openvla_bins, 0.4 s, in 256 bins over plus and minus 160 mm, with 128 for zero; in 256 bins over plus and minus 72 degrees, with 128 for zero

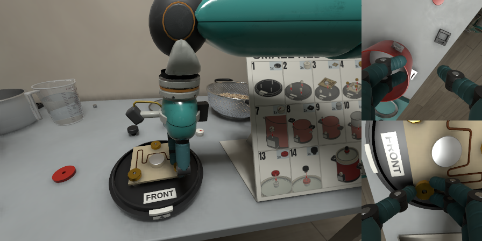R -2 90 284, 0 88 48, -13 -48 87, 16, tips 0 -15 144, 12 18 146, -12 17 146. L -411 -119 148, 1 88 48, 61 38 -70, 40, tips 0 29 146, 12 -28 147, -12 -28 146. Base. Head -8 29. Camera 271, 0 -88 -48

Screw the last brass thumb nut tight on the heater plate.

127 129 129 128 207 171 2 128 127 128 128 129 129 128 128 128 128 128 128 128 128 128 80 128 128 128 128 128 128 128 128 128 128 128 128 128 128
